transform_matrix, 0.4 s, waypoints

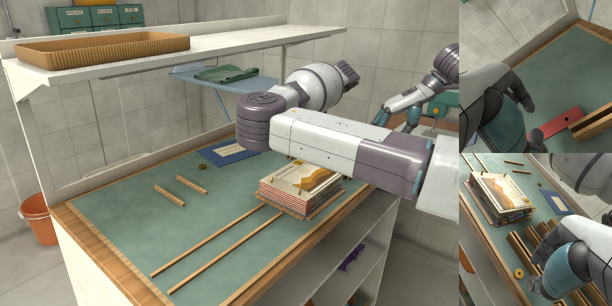R 514 -17 122, 0 0 -100, 63 78 0, 21, tips 21 48 153, 30 90 155, 6 89 155. L 826 59 56, 1 1 -100, -94 -35 -1, 18, tips 24 -30 133, 26 -82 135, 9 -54 93. Base. Camera -109 792 519, 83 -36 -43, -41 -91 -2
right matrix: -0.778 0.629 -0.003 0.514 0.629 0.778 0.001 -0.017 0.003 -0.001 -1.000 0.122; gripper: 0.021; thumb: 0.021 0.048 0.153; index: 0.030 0.090 0.155; middle: 0.006 0.089 0.155
left matrix: 0.350 -0.937 0.008 0.826 -0.937 -0.350 0.014 0.059 -0.010 -0.012 -1.000 0.056; gripper: 0.018; thumb: 0.024 -0.030 0.133; index: 0.026 -0.082 0.135; middle: 0.009 -0.054 0.093
base: 0.000 0.000 0.000

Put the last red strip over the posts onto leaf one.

right matrix: -0.778 0.629 -0.002 0.514 0.629 0.778 0.002 -0.016 0.003 0.000 -1.000 0.122; thumb: 0.022 0.049 0.153; index: 0.030 0.091 0.155
left matrix: 0.349 -0.937 0.013 0.827 -0.937 -0.349 0.015 0.058 -0.010 -0.017 -1.000 0.035; gripper: 0.015; thumb: 0.024 -0.033 0.132; index: 0.026 -0.083 0.135; middle: 0.008 -0.054 0.093
